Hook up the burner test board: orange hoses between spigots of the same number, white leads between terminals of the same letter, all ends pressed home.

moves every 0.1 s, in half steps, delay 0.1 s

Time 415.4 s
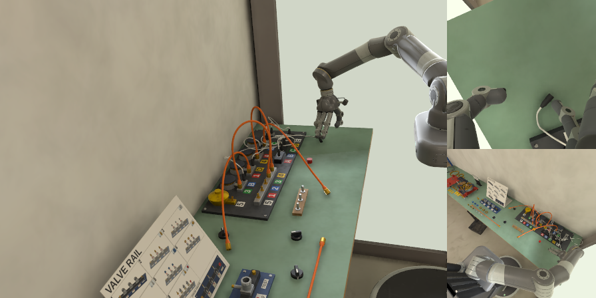C527 R603744743511598485429497430139t500464658i530623658m500626655r470571678e662632695

Re488488496
Re476474490
Re469470487
Re465474487
R500500500e464474486
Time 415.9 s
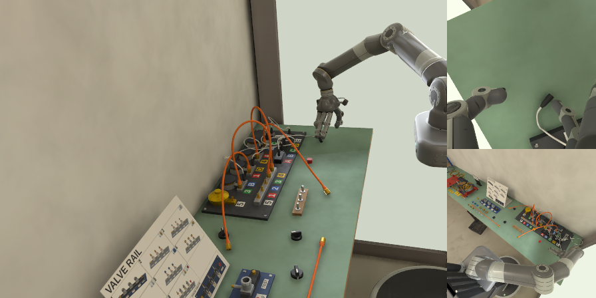C527 R603744743511598485428497430139t500464658i530623658m500626655r470571678e655626693

Re466476485
Re466480485
Re466482485
Re463484484
Re463486484
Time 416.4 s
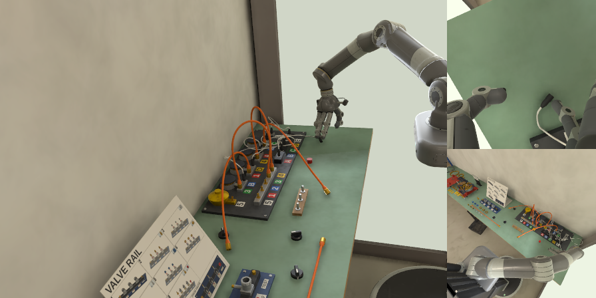C527 R603744743511598485428497430139t500464658i530623658m500626655r470571678e645621688

Re464488483
Re463490481
Re462494482
hold
Re487498495
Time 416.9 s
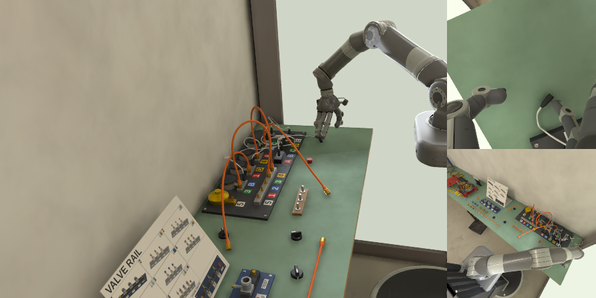C527 R603744743511598485428497430139t500464658i530623658m500626655r470571678e636619684

hold
hold
R499496498i500501499m500493506r500505500
R500476500t500509500m500455523r500554479
R500456500500502500500t500511500m500454522
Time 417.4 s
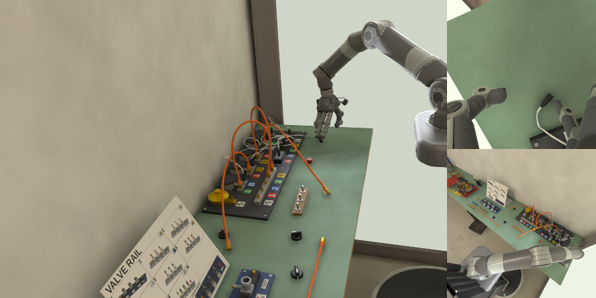C527 R603742743511598485428497430126t500465658i530623659m500615664r470586677e636617683

R494438499501510502500i500502498m500464514
R486434497501520504500t500503499m500480503
R476446497500534507500t500503500m500486501
R467462498500544507500t500499497m500487500
R462476497498550508500t500496496m500487500
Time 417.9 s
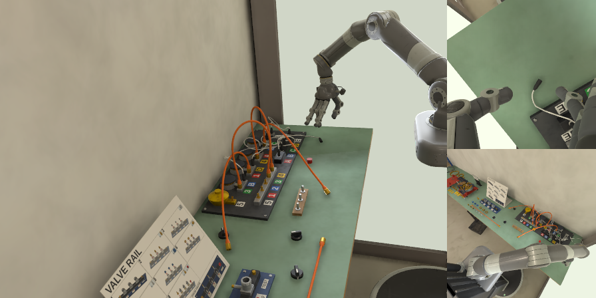C527 R598727743503599484413494450073t500474660i530622659m500570678r470623658e637608680

R459484496498552511500t500494498m500488500
R462488497498552511500m500487500
R464490497495550511500m500487500
R464494497495550511500m500488500
R464496497492550510500t500498502m500488494
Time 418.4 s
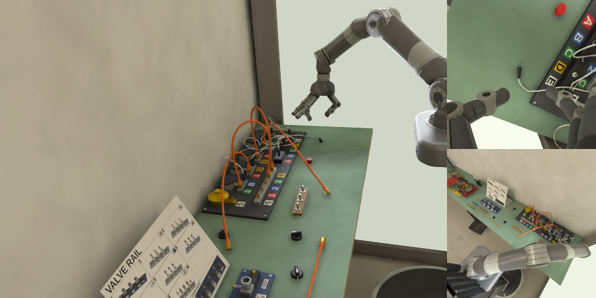C527 R587724742485598484401485499059t500469658i530622659m500551678r470624658e638606679

R466494496492550510500t500492509m500488489
R466494496492550510500t500488510m500487483
R466494496491550511500t500490508m500489488
R466496496491550511500m500490493
R466494496491548511500m500490498
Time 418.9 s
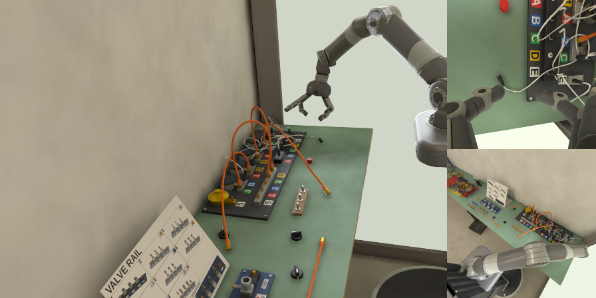C527 R577722741469594487414478547051t500457667i530622659m500532661r470624658e638604677

R465494495489548512500m500494499
R466494496486548512500m500495500
R466494496486548512500t500506496i500502498m500496498r500501499
R465496495486548512500t500519489i500499500m500483492r500498502
R465494495486548515500t500510491i500503497m500498500r500501499
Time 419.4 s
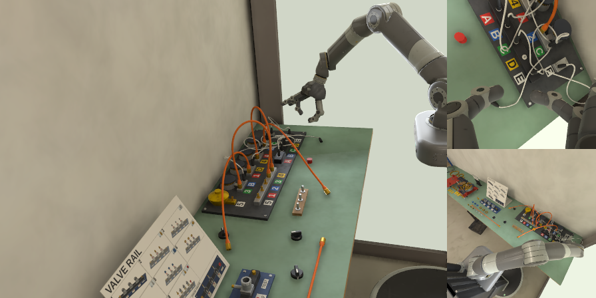C527 R566721740454589494449479583034t500463664i530621661m500520658r470623659e637601675

R463494496486548515500t500511494
R461494495483548514500m500505504
R457494493483546514500t500506500m500503502
R458494495484544516500t500504500i500505496m500502501r500503497
R462494497486538515500
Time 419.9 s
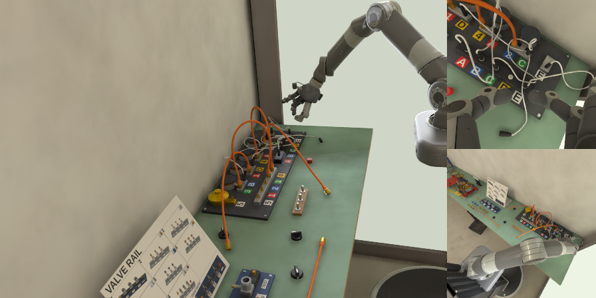C527 R555719739442581504493490599024t500474658i530622660m500522660r470623659e636599673

R464494497487532513500
R468496495489524512500i500501499
R478498496493516507500
R490498500495508503500
hold
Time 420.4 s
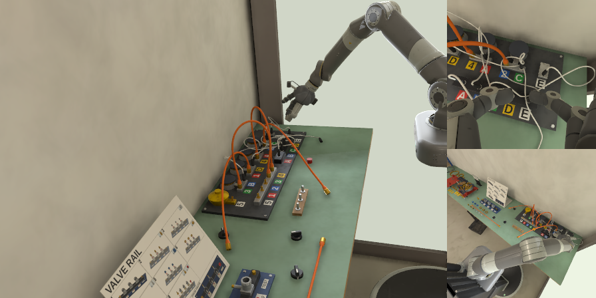C527 R548718738437577509515500599024t500475658i530625657m500522660r470622659e635599673

hold
hold
R479518502501500497500t500501500m500499500
R460540505501500494500
R446556505499500491500
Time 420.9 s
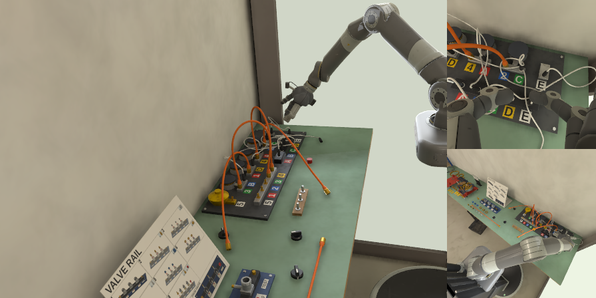C527 R543722739438578509514500599023t500476658i530625657m500522660r470622659e631603673

R443560509499500491500
R447556507500500493500
R454548507502500492500
R465536505
R475526502501502497500
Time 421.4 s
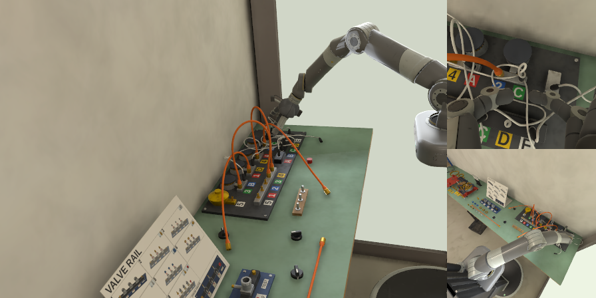C527 R530737741444583508514500599022t500476658i530625657m500522660r470622659e616620673

R489512502501502497500
hold
hold
hold
hold
R500502500
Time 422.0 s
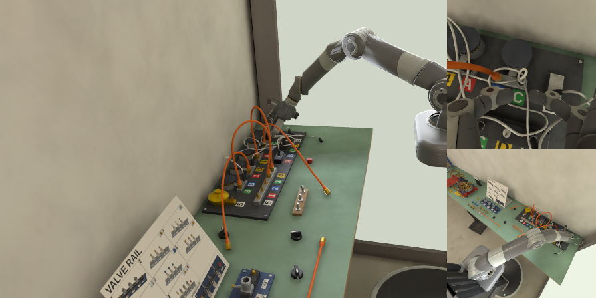C527 R529738741445583508515500599022t500476658i530625657m500522660r470622659e614622672

R501502502
hold
hold
hold
R488512501499498503500
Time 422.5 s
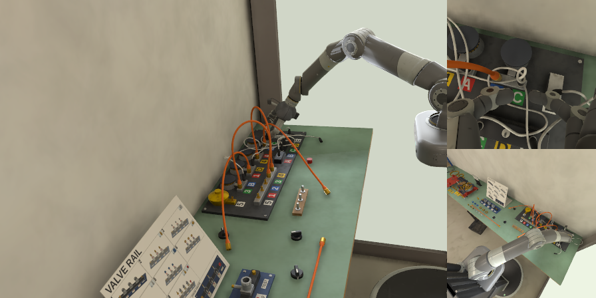C527 R529738741445583508515500599022t500476658i530625657m500522660r470622659e614622672

R477524501501496504500
R475520502501498504500
R478508503
R484500501
R488500501r500504496
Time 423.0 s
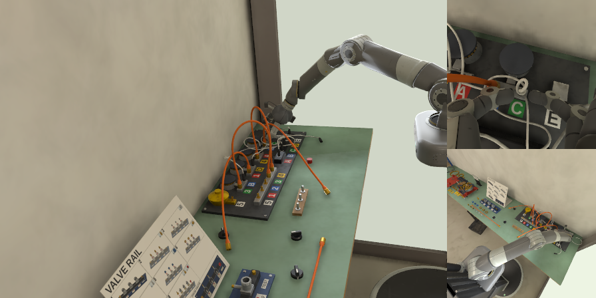C527 R523742742443582507513500599022t500476658i530625657m500522660r470622659e612629673

R494500502r500505495
hold
Rr500506494
Rt500501499
Rr500505494
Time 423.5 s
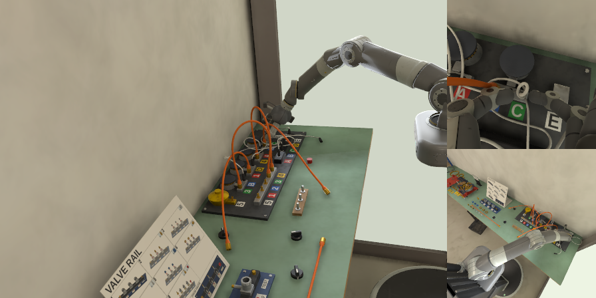C527 R522742742443582507513500599022t500476658i530625657m500522660r470625657e612629673

Rt500504499m500496500r500502498
Rt500505500m500495500r500500499
Rm500495500r500500499
Rt500504500m500495500r500501499
Rt500503500m500495500
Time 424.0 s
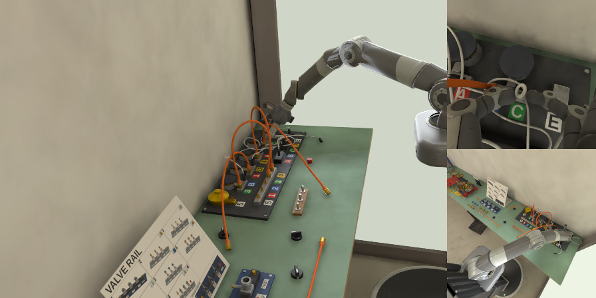C527 R522742742443582507513500599013t500481658i530625657m500517660r470621660e612629673

Rt500498500m500495500
Rm500494500
Rm500494499
Rm500493499
Rt500502500m500498499
